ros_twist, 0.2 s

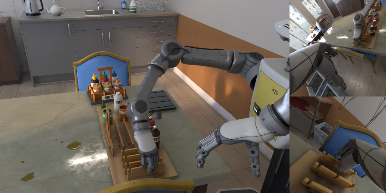R 603 104 66, -2 7 -100, -19 98 7, 0, tips 17 42 133, 25 57 134, 7 57 134, -11 43 66. L 453 400 350, 0 0 -100, -91 42 0, 104, tips 9 10 133, 25 -112 135, 7 -113 135, -11 -113 131. Base. Camera 694 829 763, -8 -88 -47, -100 8 1

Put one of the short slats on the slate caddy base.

right_twist: {linear: {x: 0.000, y: 0.001, z: 0.062}, angular: {x: 0.00, y: 0.00, z: 0.00}}
right_gripper: {position: 0.000}
right_thumb: {thumb_x: -0.005, thumb_y: -0.003, thumb_z: -0.001}
right_index: {index_x: 0.003, index_y: 0.000, index_z: 0.005}
right_middle: {middle_x: 0.000, middle_y: 0.000, middle_z: 0.000}
right_ring: {ring_x: 0.000, ring_y: 0.005, ring_z: -0.014}
left_twist: {linear: {x: 0.000, y: 0.000, z: 0.000}, angular: {x: 0.00, y: 0.00, z: 0.00}}
left_gripper: {position: 0.104}
left_thumb: {thumb_x: 0.000, thumb_y: 0.000, thumb_z: 0.000}
left_index: {index_x: 0.000, index_y: 0.000, index_z: 0.000}
left_middle: {middle_x: 0.000, middle_y: 0.000, middle_z: 0.000}
left_ring: {ring_x: 0.000, ring_y: 0.000, ring_z: 0.000}
cmd_vel: {linear: {x: 0.000, y: 0.000}, angular: {z: 0.00}}
